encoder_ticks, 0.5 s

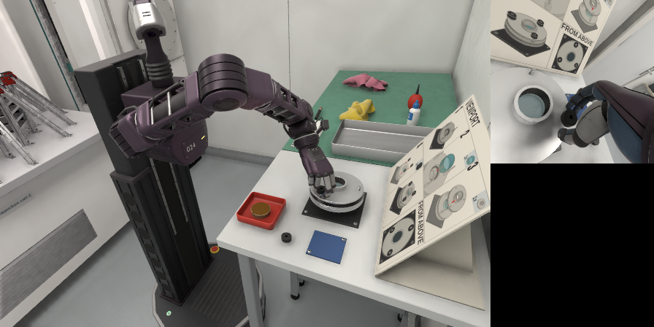R joints 120 1 -128 99 -92 75 -47, 503 4 945, 0 0 -100, 75 -66 0, 31, tips 12 18 104, 20 61 105, 5 62 105, -9 35 49, -18 34 44. Torso joints 615. Base. Camera 647 -600 1432, -43 72 -54, 88 46 -10
3418,2061,587,3172,1004,2906,1511,31,12,18,104,20,61,105,5,62,105,-9,35,49,-18,34,44,615,0,0,2048

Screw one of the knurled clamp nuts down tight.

3411,2104,607,3164,1016,2870,1420,44,12,12,104,20,68,105,5,68,105,-9,35,53,-19,33,49,615,0,0,2048
